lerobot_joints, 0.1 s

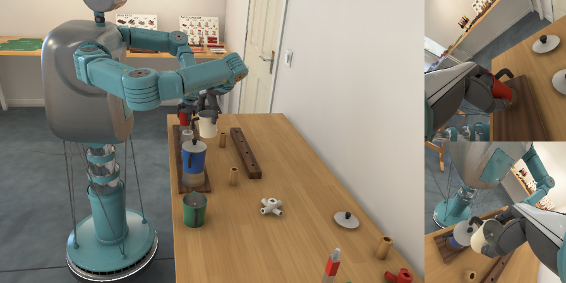R joints 97 60 -84 86 127 -95 -86, 433 -306 1083, 0 0 -100, -43 90 0, 64, tips 15 10 124, 21 92 127, 4 85 125. L joints 92 9 -120 89 96 -96 -166, 387 131 870, -1 0 -100, 40 -92 -1, 40, tips 20 -19 124, 21 -75 125, 3 -73 124. Torso joints 340. Base. Camera 281 -1303 1532, 15 87 -48, 99 -14 5
{"right_j1.pos": 97.0, "right_j2.pos": 60.5, "right_j3.pos": -84.4, "right_j4.pos": 86.3, "right_j5.pos": 127.2, "right_j6.pos": -94.8, "right_j7.pos": -85.6, "right_grip.pos": 67, "right_thumb_x.pos": 15.4, "right_thumb_y.pos": 9.8, "right_thumb_z.pos": 124.3, "right_index_x.pos": 20.8, "right_index_y.pos": 92.4, "right_index_z.pos": 127.5, "right_middle_x.pos": 4.1, "right_middle_y.pos": 85.3, "right_middle_z.pos": 125.4, "left_j1.pos": 92.4, "left_j2.pos": 8.8, "left_j3.pos": -120.0, "left_j4.pos": 89.3, "left_j5.pos": 96.5, "left_j6.pos": -95.6, "left_j7.pos": -166.5, "left_grip.pos": 41, "left_thumb_x.pos": 20.4, "left_thumb_y.pos": -19.2, "left_thumb_z.pos": 123.8, "left_index_x.pos": 21.1, "left_index_y.pos": -74.8, "left_index_z.pos": 124.7, "left_middle_x.pos": 3.0, "left_middle_y.pos": -73.2, "left_middle_z.pos": 123.9, "t1.pos": 339.9, "forward.pos": 0.0, "left.pos": 0.0, "turn_left.pos": 0.0}

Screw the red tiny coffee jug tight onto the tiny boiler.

{"right_j1.pos": 96.9, "right_j2.pos": 60.5, "right_j3.pos": -84.4, "right_j4.pos": 86.5, "right_j5.pos": 127.2, "right_j6.pos": -94.7, "right_j7.pos": -85.5, "right_grip.pos": 51, "right_thumb_x.pos": 14.3, "right_thumb_y.pos": 17.9, "right_thumb_z.pos": 124.5, "right_index_x.pos": 20.9, "right_index_y.pos": 93.0, "right_index_z.pos": 127.5, "right_middle_x.pos": 4.3, "right_middle_y.pos": 77.3, "right_middle_z.pos": 124.0, "left_j1.pos": 92.3, "left_j2.pos": 8.8, "left_j3.pos": -120.3, "left_j4.pos": 89.4, "left_j5.pos": 96.0, "left_j6.pos": -95.3, "left_j7.pos": -166.5, "left_grip.pos": 26, "left_thumb_x.pos": 20.9, "left_thumb_y.pos": -41.7, "left_thumb_z.pos": 118.3, "left_index_x.pos": 20.1, "left_index_y.pos": -60.8, "left_index_z.pos": 121.7, "left_middle_x.pos": 3.9, "left_middle_y.pos": -66.2, "left_middle_z.pos": 122.9, "t1.pos": 339.9, "forward.pos": 0.0, "left.pos": -0.1, "turn_left.pos": 0.0}
